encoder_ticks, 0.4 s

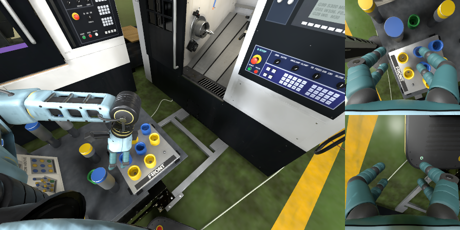R joints 8 15 -114 32 6 -15 17, 88 -237 507, 0 1 -100, 0 100 1, 63, tips 19 -40 131, 19 40 131, -19 40 131, -19 -40 131. L joints 87 68 -96 139 -90 106 108, 275 265 1055, -24 31 -92, 80 60 -1, 60, tips 19 38 131, 19 -38 131, -19 -38 131, -19 38 131. Torso joints 811. Base. Head 17 49. Camera 132 14 1508, 63 20 -75, 30 -96 -1
2143,2222,752,2412,2119,1880,2242,63,19,-40,131,19,40,131,-19,40,131,-19,-40,131,3037,2826,952,3628,1020,3258,3279,60,19,38,131,19,-38,131,-19,-38,131,-19,38,131,811,0,0,2048,2243,2602

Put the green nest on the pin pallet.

2142,2219,752,2404,2119,1886,2241,63,19,-39,131,19,40,131,-19,40,131,-19,-40,131,3037,2819,953,3627,1023,3259,3284,60,19,38,131,19,-38,131,-19,-39,131,-19,38,131,811,-41,60,2156,2243,2602
